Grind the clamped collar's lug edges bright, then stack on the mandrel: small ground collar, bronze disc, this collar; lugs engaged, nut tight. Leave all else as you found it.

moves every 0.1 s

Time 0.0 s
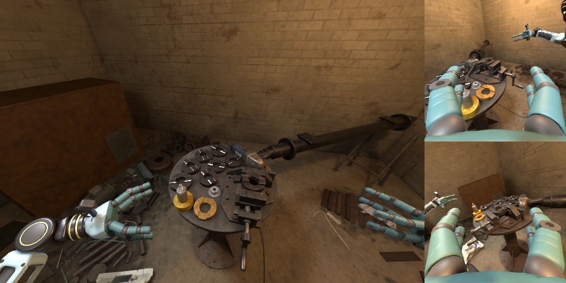C535 R615591305423507564563529572112t519434631i519566631m481566631r481434631e605600216 L457595305594507534534509406112t519566631i519434631m481434631r481566631e400606212 E489535

R500500499
L500500499 B504499495
B516495483
B531489467
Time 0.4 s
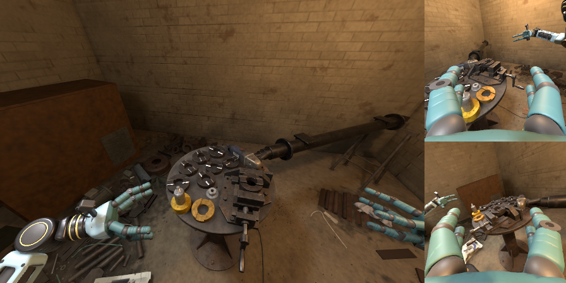C534 R615591306423506564563528572112t519434631i519566631m481566631r481434631e605601218 L457595306594507534534509406112t519566631i519434631m481434631r481566631e400606211 E489535

R500501505 B544483453
L501502507 B551480444
B554479441
B550480444
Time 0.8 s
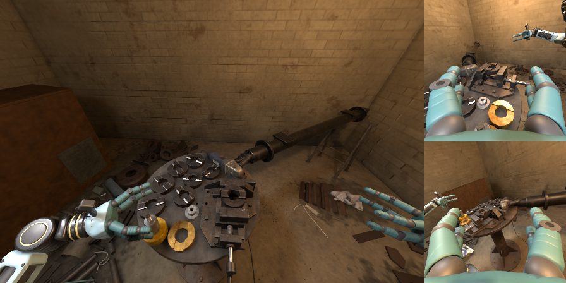C535 R615591305423507564563529572112t519434631i519566631m481566631r481434631e605600214 L457595305594507534534508406112t519566631i519434631m481434631r481566631e400606206 E489535

B542484453
B530489467
B515495483
hold
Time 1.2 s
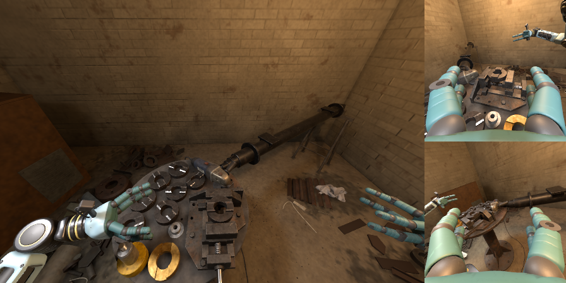C535 R614591304423507564563529572112t519434631i519566631m481566631r481434631e604600214 L457595304594507534534508406112t519566631i519434631m481434631r481566631e399606209 E489535

hold
hold
R500501502
hold
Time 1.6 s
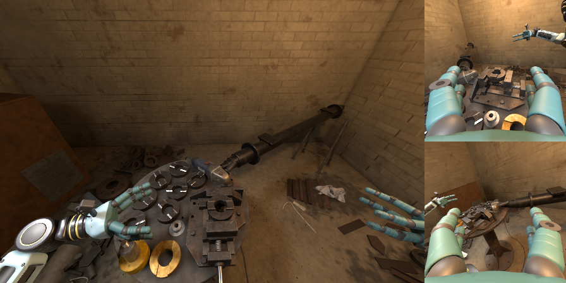C535 R615591306423507564563529572112t519434631i519566631m481566631r481434631e605600216 L457595305594507534534508406112t519566631i519434631m481434631r481566631e400606212 E489535

hold
hold
hold
E505505
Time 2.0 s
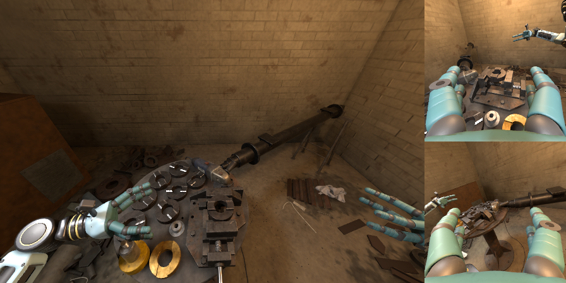C535 R615591305423507564563529572112t519434631i519566631m481566631r481434631e605600216 L457595305594507534534509406112t519566631i519434631m481434631r481566631e400606212 E489535

E526525
E553552
E574572
E574572
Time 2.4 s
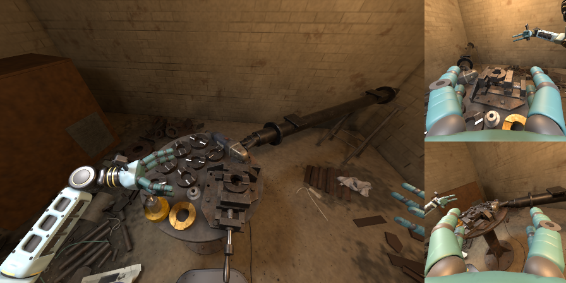C547 R628587283438507578576529558112t519434631i519566631m481566631r481434631e600596198 L474591316599507514514508401112t519566631i519434631m481434631r481566631e399602236 E501546

E552551
hold
hold
hold
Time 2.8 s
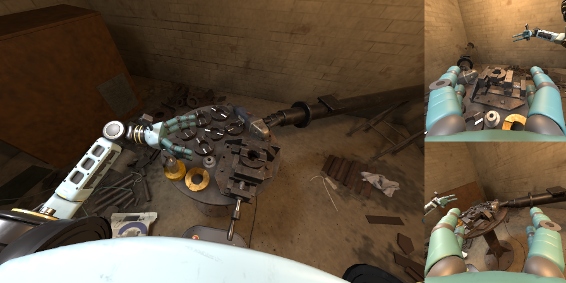C554 R634584268450507586584529547112t519434631i519566631m481566631r481434631e595593187 L486588321600507501500508400112t519566631i519434631m481434631r481566631e400599252 E509554

hold
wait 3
L499500501501499500500
L499500505503498502500
L498499512507495504500e493492505
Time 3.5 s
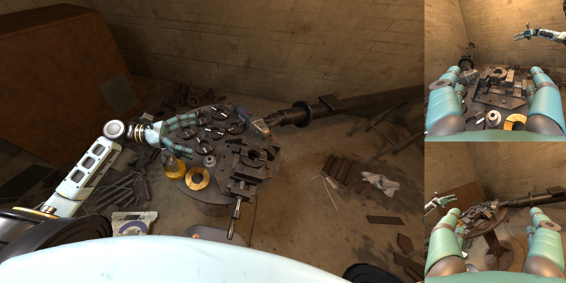C554 R634584268450507586584529547112t519434631i519566631m481566631r481434631e595593187 L486588322600508502501510401112t519566631i519434631m481434631r481566631e400599253 E509554

L496498519512492507500e487486507
L494496527517488509500e483481509
L491493534523485511500e481477510
L488488540529483513500e478471512
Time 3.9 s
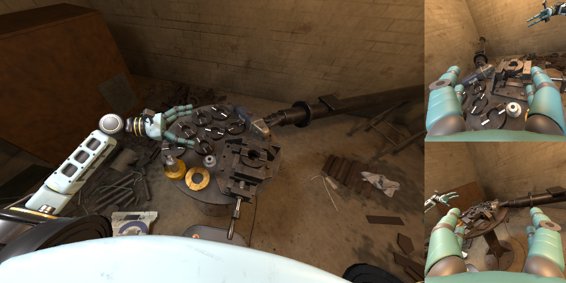C554 R634584268450507586584529547112t519434631i519566631m481566631r481434631e595593187 L484587332597517519512532406112t519566631i519434631m481434631r481566631e396594256 E509554

L485481544536482515500e476465512
L481472547542480517500e475457513
L478460547549480519500e475450512
L476446544555481520500e475443510
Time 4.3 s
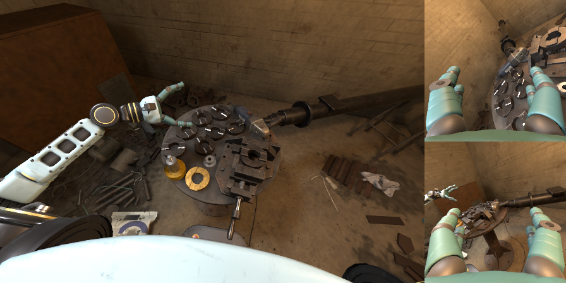C554 R634584268450507586584529547112t519434631i519566631m481566631r481434631e595593187 L477577349585519549519576438112t519566631i519434631m481434631r481566631e387580260 E509554

L477431536562482522500e478437508
L480416524568484522500e483431506
L484404511575486522500e488436503
L487401498579488519500e494457502
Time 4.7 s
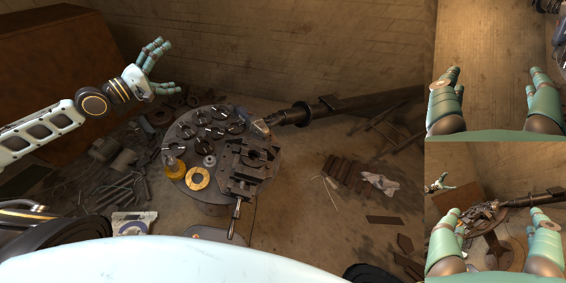C554 R634584268450507586584529547112t519434631i519566631m481566631r481434631e595593187 L470548358572491569498599515112t519566631i519434631m481434631r481566631e381558263 E509554

L491409487578491515500e499485504
L497425477572495512500
L507443470566499511500
L518460463563502512500
